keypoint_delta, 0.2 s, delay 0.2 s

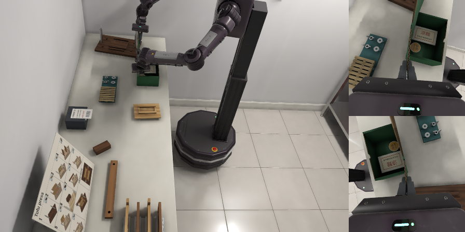R -125 1197 1853, -5 91 -42, -99 0 12, 2. L -101 1220 1543, -15 82 55, 97 0 26, 2. Base. Camera 2180, 8 72 69, 99 -10 0

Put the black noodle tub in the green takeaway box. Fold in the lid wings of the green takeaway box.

R529500493465499502477500511 L537500516455499487468500480 B500500500
